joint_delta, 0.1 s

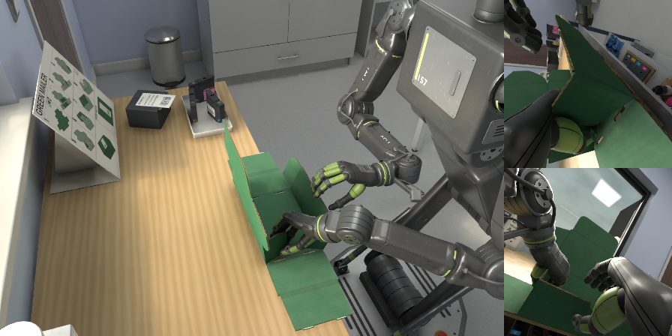R joints 14 14 -87 110 -74 -93 90, 344 23 886, 79 1 -62, 61 -13 78, 54, tips 15 12 124, 21 81 125, 4 81 125, -12 82 122, -27 84 109. L joints 13 25 -29 105 -135 55 108, 477 86 822, 61 0 -79, -1 100 0, 0, tips 16 -41 124, 22 -55 127, 4 -52 124, -13 -48 121, -27 -48 109. Torso joints 454. Base. Camera 723 672 1641, -21 -72 -66, -96 29 -1

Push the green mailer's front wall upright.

R513470519456514513510501t500500500i500500500m500500500r500500500l500500500 L483503497488500470477500t501486495i499513495m500503499r501503499l500500500 B500500500
